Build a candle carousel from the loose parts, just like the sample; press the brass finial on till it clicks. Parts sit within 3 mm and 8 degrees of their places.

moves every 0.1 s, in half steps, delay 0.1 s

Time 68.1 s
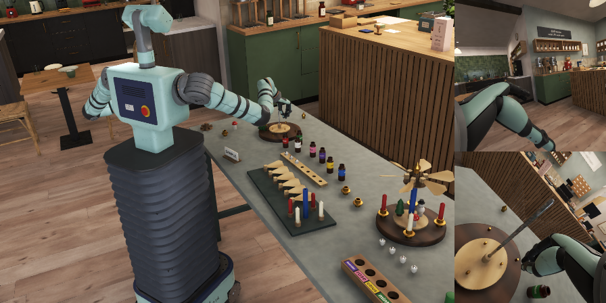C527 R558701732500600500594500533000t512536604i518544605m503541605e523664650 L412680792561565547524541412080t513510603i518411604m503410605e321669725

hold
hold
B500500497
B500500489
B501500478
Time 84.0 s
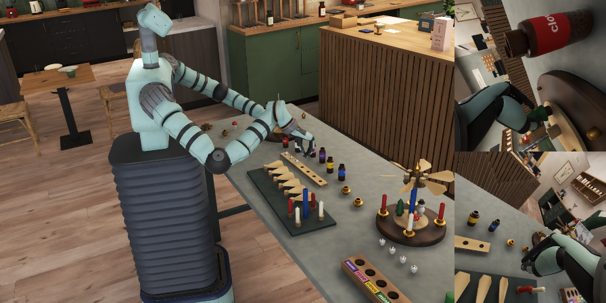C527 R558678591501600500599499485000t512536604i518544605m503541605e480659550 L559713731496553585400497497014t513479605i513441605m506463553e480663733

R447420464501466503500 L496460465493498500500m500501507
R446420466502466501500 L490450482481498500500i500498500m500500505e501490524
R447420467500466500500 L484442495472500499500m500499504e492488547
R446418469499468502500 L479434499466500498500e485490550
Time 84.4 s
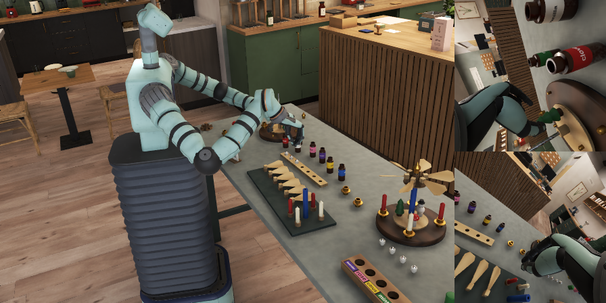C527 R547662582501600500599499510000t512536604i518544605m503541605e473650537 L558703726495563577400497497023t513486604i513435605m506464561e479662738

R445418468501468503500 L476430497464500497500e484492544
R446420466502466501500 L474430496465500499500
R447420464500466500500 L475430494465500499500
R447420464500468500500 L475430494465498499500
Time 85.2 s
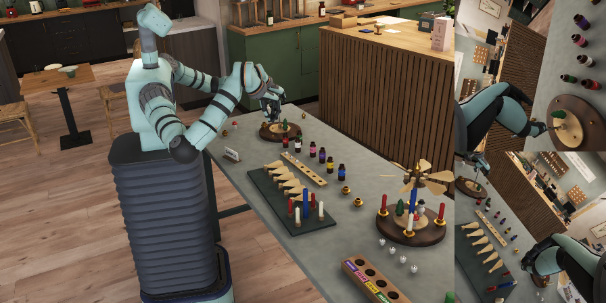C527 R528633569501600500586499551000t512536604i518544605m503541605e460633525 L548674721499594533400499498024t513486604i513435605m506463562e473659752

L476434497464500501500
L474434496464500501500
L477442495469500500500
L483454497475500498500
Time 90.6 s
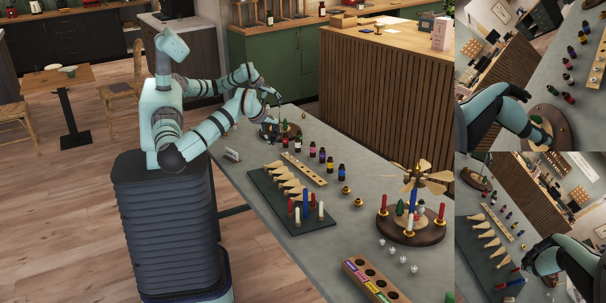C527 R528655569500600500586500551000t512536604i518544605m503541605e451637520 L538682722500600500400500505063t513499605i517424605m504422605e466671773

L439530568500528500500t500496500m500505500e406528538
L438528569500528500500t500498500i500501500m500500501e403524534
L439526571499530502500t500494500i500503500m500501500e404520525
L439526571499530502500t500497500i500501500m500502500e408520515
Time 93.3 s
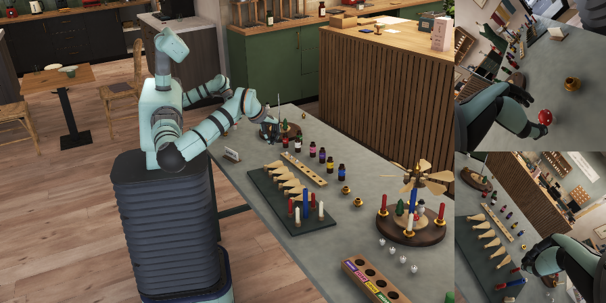C527 R528655570500600500586500551000t512536604i518544605m503541605e451637520 L494714771500600500433500575046t513490605i518431605m504431605e413689775

L501542498t500493500i499505500m500502500
L498548499t500499500i500501500m500501500e504530474
L497542501t500494499i500505499m500503499e505528477
L497528501t500501500i500501500m500502500e505520484
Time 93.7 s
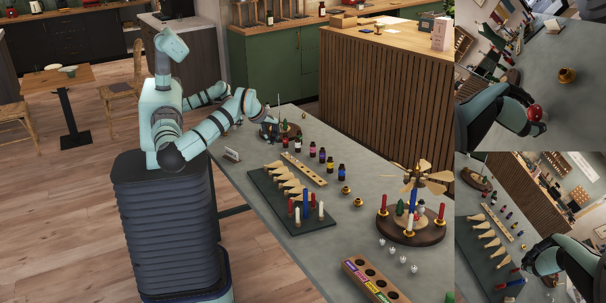C527 R528655570500600500586500551000t512536604i518544605m503541605e451637520 L495724771500600500433500575040t513486605i518434605m504433605e413694770

L498514499
Li500499500
Li500499500
Lt500497500i500503500m500503500
Lt500495500i500505500m500505500
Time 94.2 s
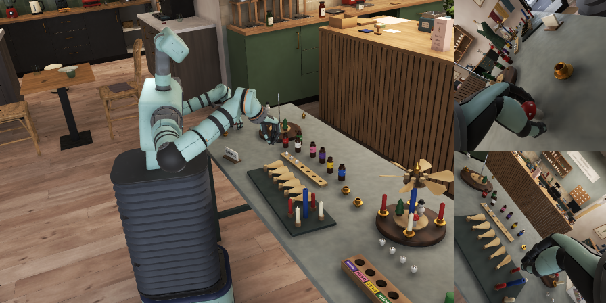C527 R528655570500600500586500551000t512536604i518544605m503541605e451637520 L495726771500600500433500574039t513487605i518435605m504435605e413696769

Lt500495500m500505500
Lt500495500i500505500m500505500
Lt500495500i500505500m500505500
Lt500495500m500505500
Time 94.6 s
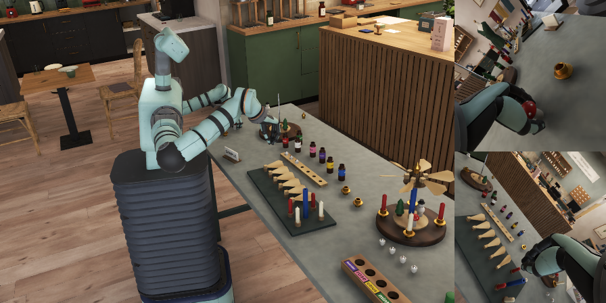C527 R528655570500600500586500551000t512536604i518544605m503541605e451637520 L495726771500600500433500574025t513480605i518442605m504442605e413696769

Lt500495500i500505500m500505500
Lt500495500i500505500m500505500
Lt500495500i500505500m500505500
Lt500494500i500505500m500505500
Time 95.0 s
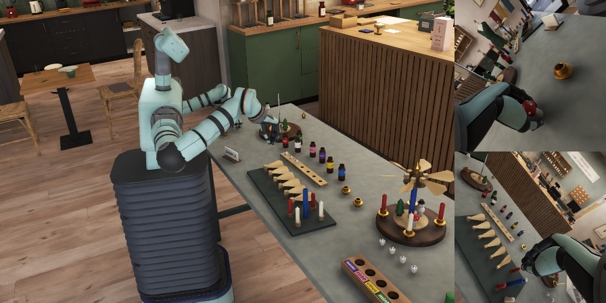C527 R528655570500600500586500551000t512536604i518544605m503541605e451637520 L495726771500600500433500574014t513475605i518447605m504448605e413696769

Lt499496500i500501500m500505500
Lt500500499m500505500
Lt500495498i500503499m500501499
Lt501490497i499507498m500502498
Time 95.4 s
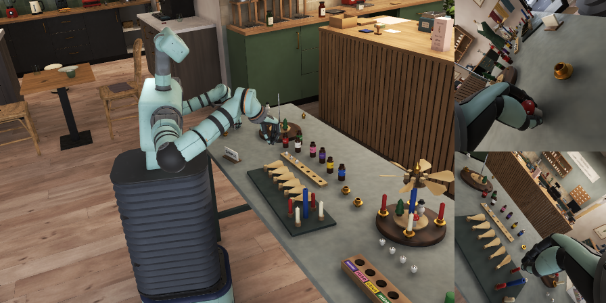C527 R528655570500600500586500551000t512536604i518544605m503541605e451637520 L495726771500600500433500574012t513474605i518448605m504451606e413696769

Lt501486496i499509497
Lm500503499
Lm500503499
hold
hold
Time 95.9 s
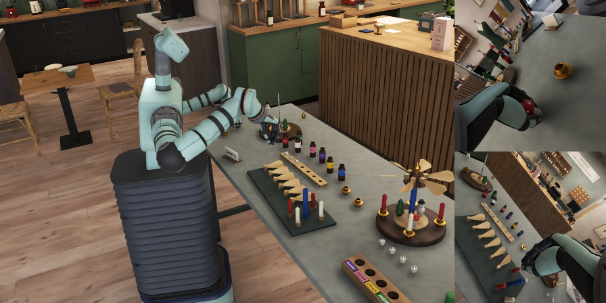C527 R528655570500600500586500551000t512536604i518544605m503541605e451637520 L495726771500600500433500574010t513472604i517448605m503450605e413696769

L500480500i500509497
L502460501500496500500t501487496m500504498
L512440500500490500500
L526426500500486500500
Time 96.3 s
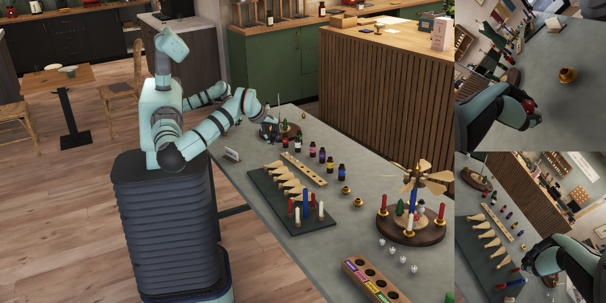C527 R528655570500600500586500551000t512536604i518544605m503541605e451637520 L497716771500600500430500571009t513472604i518449605m503451605e414692773

L548424499500486500500i499510497e543464529
L565430498500484500500t502487496e562468525
L582442497500482500500t502486496e575472519
L593454495498482499500t502485495e585478511
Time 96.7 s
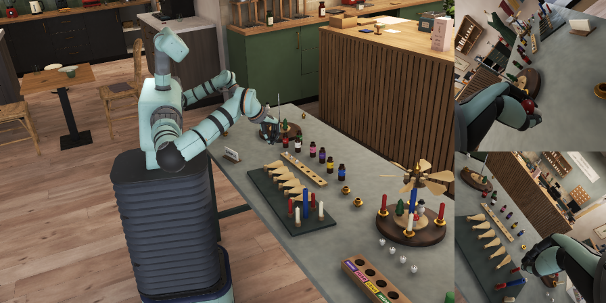C527 R528655570500600500586500551000t512536604i518544605m503541605e451637520 L510704771499600500422499563009t513472604i518449605m503451605e427684779

L597466492499482497500i499511496e590484500
L598478491501482498500e590490488
L601488485501482498500e592496477
L602500481501482498500e591500467
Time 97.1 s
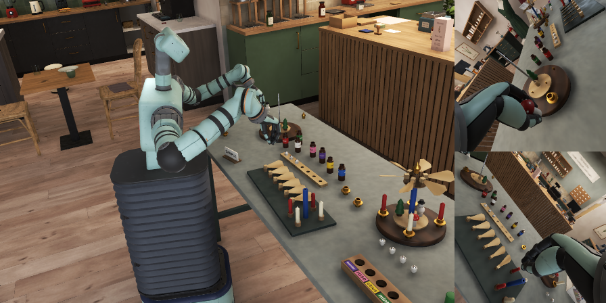C527 R528655570500600500586500551000t512536604i518544605m503541605e451637520 L535699769499600499413499550009t513472604i518449605m503451605e447681777

L597512473501482498500e584506460
L588522468501482498500e574510454
L570534464501484498500
L550540458502486497500
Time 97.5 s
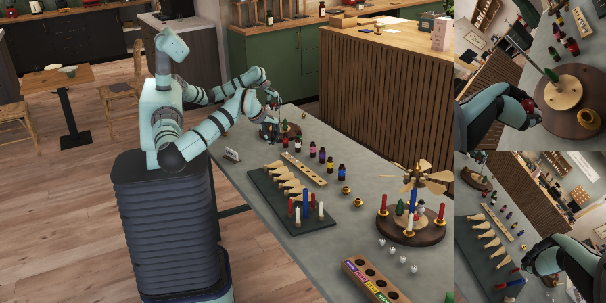C527 R528655570500600500586500551000t512536604i518544605m503541605e451637520 L553705762498600500408499539009t513472604i518449605m503451605e463682769

L527542460502488497500
L510538466499492497500
L501530472498494499500
L497522479500494500500
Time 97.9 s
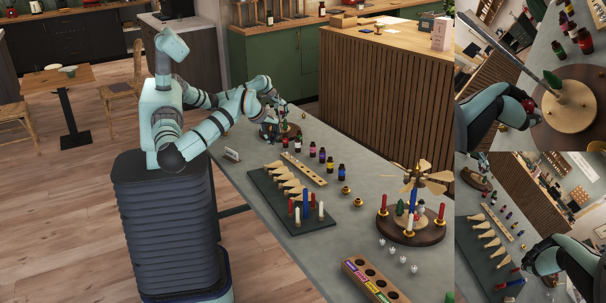C527 R528655570500600500586500551000t512536604i518544605m503541605e451637520 L556713755499600499406500533009t513472604i518449605m503451605e465687764

L495510490
hold
hold
hold
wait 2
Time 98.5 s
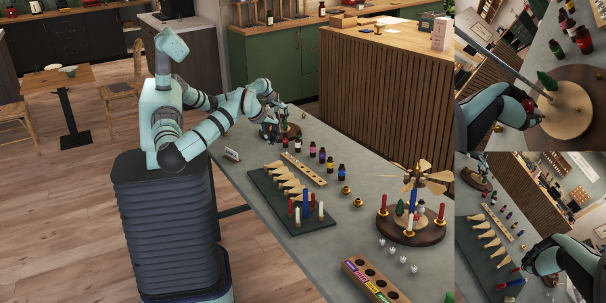C527 R528655570500600500586500551000t512536604i518544605m503541605e451637520 L556714754499600500405500532009t513472604i518449605m503451605e464688763

L498498499
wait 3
L497500501499500497500
L494504501495500492500
L494506501
L497508501498500496500
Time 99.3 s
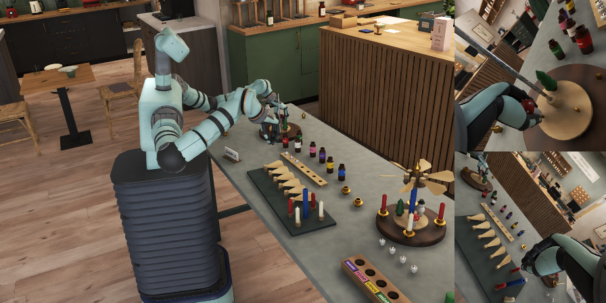C527 R528655570500600500586500551000t512536604i518544605m503541605e451637520 L556715754503600498405503532009t513472604i518449605m503451605e462690763

L497508501
L497508501
L497508501
L497508501
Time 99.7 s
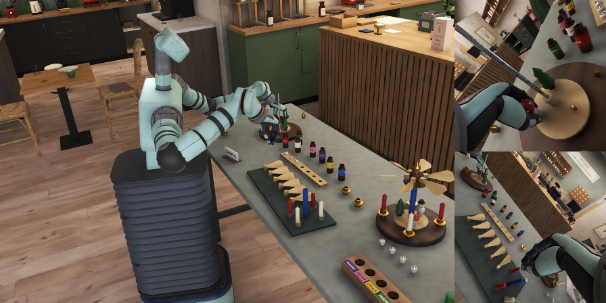C527 R528655570500600500586500551000t512536604i518544605m503541605e451637520 L556718754504600497405504532009t513472604i518449605m503451605e461691762

L497504501
hold
hold
L500498500t502489497i499509497m501503499
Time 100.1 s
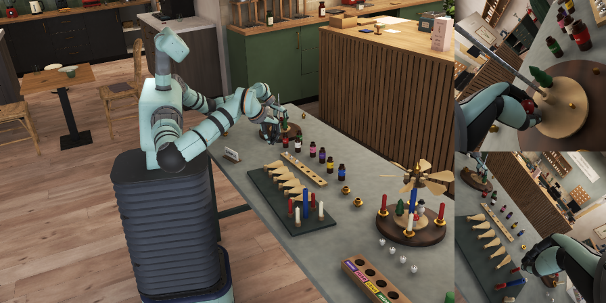C527 R528655570500600500586500551000t512536604i518544605m503541605e451637520 L555719754504600497405504532009t513471604i518449605m503451605e461691762

Lt501496499i500503499m500501500
Lt500501500i500499500m500499500
L497498501t500501500i500499500m500499500
Lt500502500i500498500m500498500
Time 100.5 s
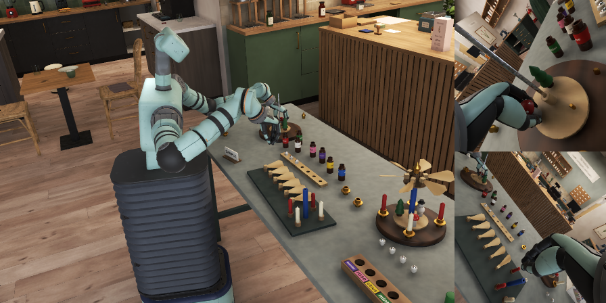C527 R528655570500600500586500551000t512536604i518544605m503541605e451637520 L556719754504600497405504532011t513473605i518447606m503450605e461691762

Lt500502500i500498500m500497500
Lt500506500i500494500m500493500
Lt500510500i500489500m500488500
Lt500512500i499489500m500488500
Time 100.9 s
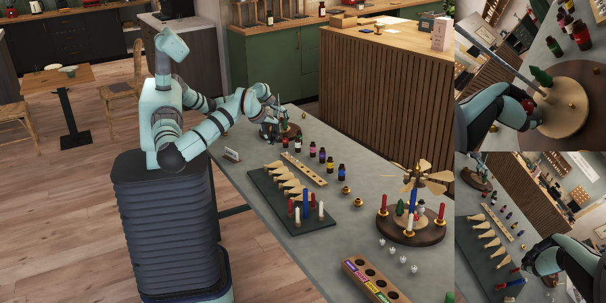C527 R528655570500600500586500551000t512536604i518544605m503541605e451637520 L556719754504600497405504532023t513478605i518442606m503443605e461691762

hold
hold
hold
hold
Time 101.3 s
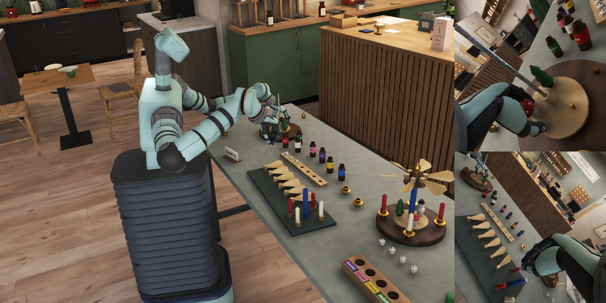C527 R528655570500600500586500551000t512536604i518544605m503541605e451637520 L556719754504600497405504532040t513487605i517434606m503435605e461691762

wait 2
L497496501
L497490501
L497476501
L497462501
L500450500
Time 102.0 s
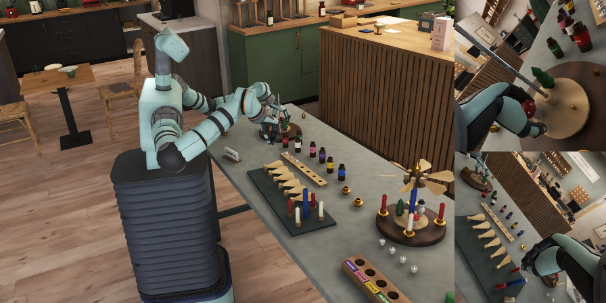C527 R528655570500600500586500551000t512536604i518544605m503541605e451637520 L555715754504600497405504532040t513487605i517434606m503435605e462690763

L499444502t500497500i500503500m501502500
L498452515500502500500t500494500m501501500
L494462529499504502500t500497500m500502500
L480468532499504502500t500495499i500503499
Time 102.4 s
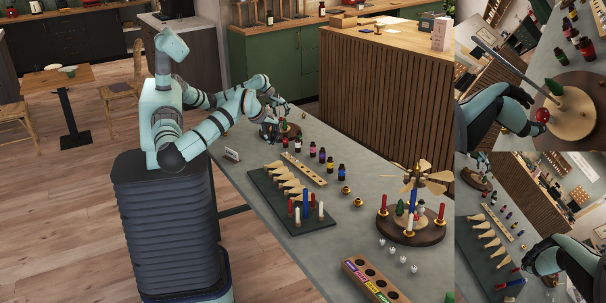C527 R528655569500600500586500551000t512536604i518544605m503541605e451637520 L555706756503600497406504533035t513484605i517436606m504436605e463684767

L464470527500504500500t500501500i500501500e478494519
L440474521502506501500
L419478513502508501500
L407484505502508501500
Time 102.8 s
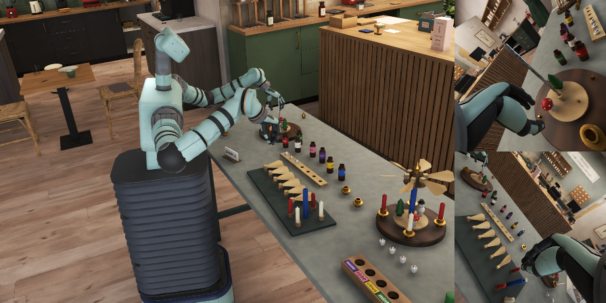C527 R528655570500600500586500551000t512536604i518544605m503541605e451637520 L545700761503600498407503536033t513483605i517438605m503437605e453683773

L401492497499508502500e419504527
L399498491498510503500e416506521
L400502490501510503500e414502517
L400504487501510503500e414502510
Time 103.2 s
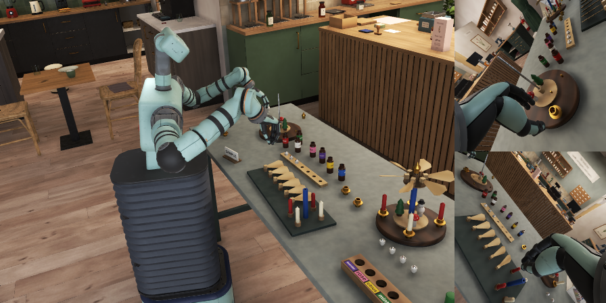C527 R528655570500600500586500551000t512536604i518544605m503541605e451637520 L524699760502600498409503542034t513484605i517438606m503437605e434684778

L399508484501510503500e412506501
L400514482501508503500e412508494
L401518481501508503500e410510486
L404522480500510504500e409512479
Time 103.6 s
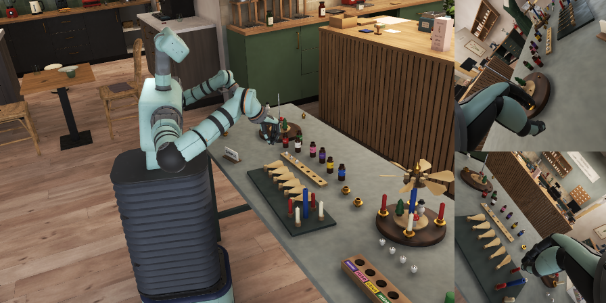C527 R528655570500600500586500551000t512536604i518544605m503541605e451637520 L500702756502600500413501549034t513484605i517438606m503437605e413686776

L408528480500510504500e413514469
L421534483501508503500e422518463
L436536486499506502500e437520461
L461532490499504502500
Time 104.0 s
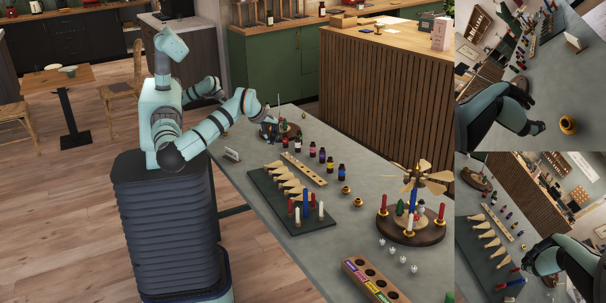C527 R528655570500600500586500551000t512536604i518544605m503541605e451637520 L484708752500600500416500554034t513484605i517438606m503437605e396690768

L483524494
L494512499500502500500
hold
hold
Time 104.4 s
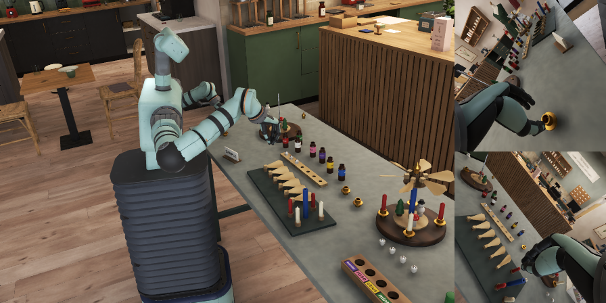C527 R528655570500600500586500551000t512536604i518544605m503541605e451637520 L481713751500600500417500555034t513484605i517438606m503437605e394692765

hold
hold
L497510501t500496500i500504500m500504500
L497522501t500495499m500501500
L499530502t500498500i500503500m500502500
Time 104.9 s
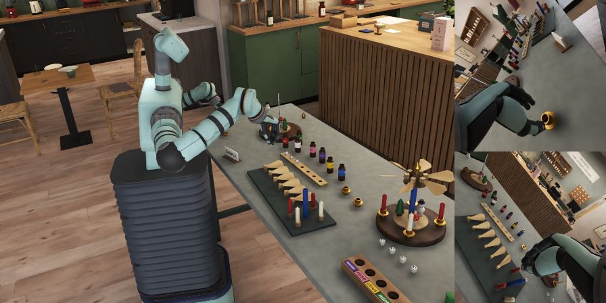C527 R528655570500600500586500551000t512536604i518544605m503541605e451637520 L481715751500600500417500555031t513483605i517439606m503439605e394694764

L498534503502500501500t500497500i500502500
L497530501t501493499i500505499m500503500e499520478
L497522501t500499500i500501500m501500500e500518481
L497510501t500501500i500499500m500502500
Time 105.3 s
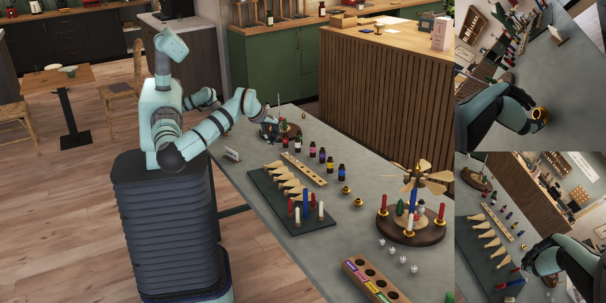C527 R528655570500600500586500551000t512536604i518544605m503541605e451637520 L480723752500600500417499555022t513477604i517444605m503441605e393698759

Lm500501500
hold
Lt500496500i500505500m500505500
L498498499t500495500
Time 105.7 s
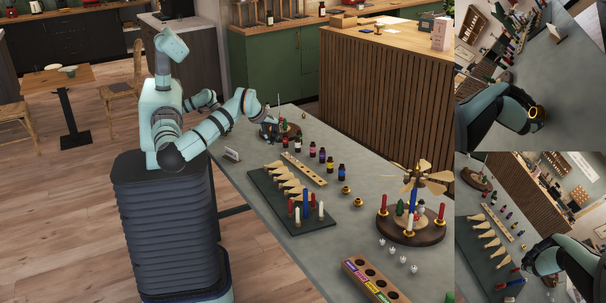C527 R528655570500600500586500551000t512536604i518544605m503541605e451637520 L480723752499600500417499555024t513479604i517442605m503442605e393698759

Lt500495500i500506500m500505500
Lt500496500i500506500m500505500
Lt500501500i500501500m500505500
Lm500505500
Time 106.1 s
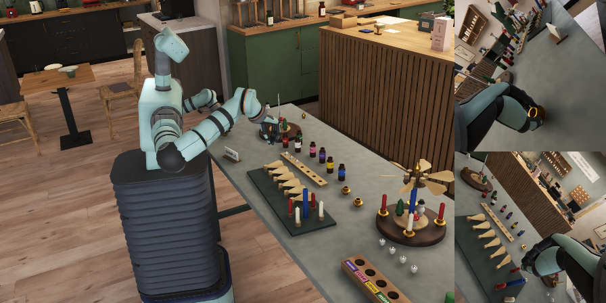C527 R528655570500600500586500551000t512536604i518544605m503541605e451637520 L480723752500600500417499555016t513477605i517447606m503448605e393698759

Lt500495499i500504499m500500499
Lt501488497i500508498m500500499
Lt501489497i500507498
Lt501489497i500507498m500502499
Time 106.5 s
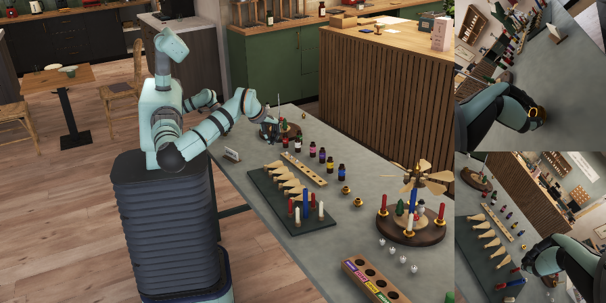C527 R528655570500600500586500551000t512536604i518544605m503541605e451637520 L480723752499600500417499555014t513475604i518448606m503448605e393698759

Li499508497
hold
hold
L499482502t501490497
